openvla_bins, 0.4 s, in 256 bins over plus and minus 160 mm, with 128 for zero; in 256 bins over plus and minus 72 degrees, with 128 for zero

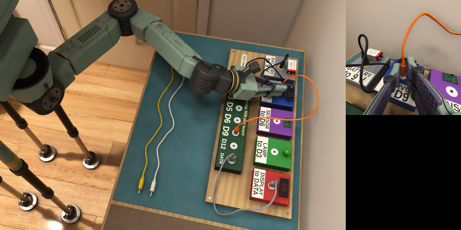R 310 -83 1023, 92 7 38, 14 85 -50, 10. Base. Camera 1786, -1 -48 -88

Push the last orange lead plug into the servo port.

129 132 136 128 127 129 0 128 128 128
